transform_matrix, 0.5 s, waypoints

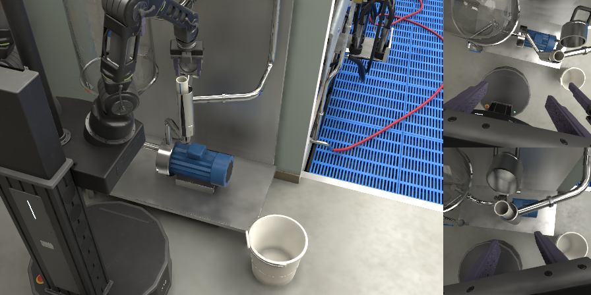R 408 -275 982, 27 12 -96, 33 -94 -2, 66. L 387 -58 1128, 0 0 -100, 0 -100 0, 110. Camera -880 -840 1947, 68 23 -69, 32 -95 1
right matrix: 0.905 0.332 0.267 0.408 0.312 -0.943 0.118 -0.275 0.291 -0.023 -0.957 0.982; gripper: 0.066
left matrix: 1.000 0.000 0.001 0.387 0.000 -1.000 0.000 -0.058 0.001 0.000 -1.000 1.128; gripper: 0.110

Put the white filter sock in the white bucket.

right matrix: 0.805 0.463 0.371 0.471 0.419 -0.886 0.199 -0.214 0.421 -0.005 -0.907 0.912
left matrix: 1.000 0.000 0.001 0.387 0.000 -1.000 0.000 -0.059 0.001 0.000 -1.000 1.128
